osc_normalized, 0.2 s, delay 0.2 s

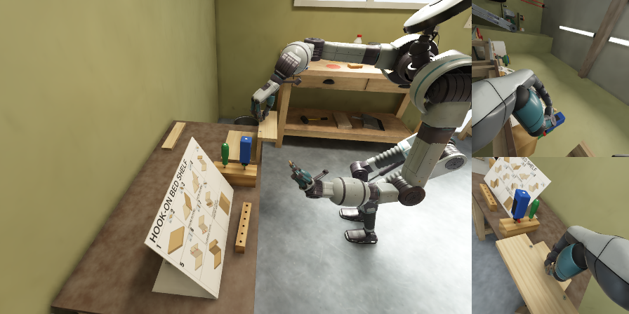R 805 200 188, 0 0 -100, 86 51 0, 0, tips 20 50 152, 30 64 155, 6 63 154. L 661 417 88, 74 -16 65, 5 -96 -29, 0, tips 24 -47 134, 27 -68 137, 9 -56 78. Base. Camera 793 1188 727, 10 -77 -62, -99 -14 1

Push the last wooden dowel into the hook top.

[0.000, 0.000, 0.000, 0.000, 0.000, 0.000, 1.00, 0.000, 0.000, 0.000, 0.000, 0.000, 0.000, 0.000, 0.000, 0.000, 0.025, -0.200, 0.011, -0.105, -0.188, -0.024, 1.00, 0.000, 0.000, 0.000, 0.000, 0.000, 0.000, 0.000, 0.000, 0.000, 0.000, 0.000, 0.000]
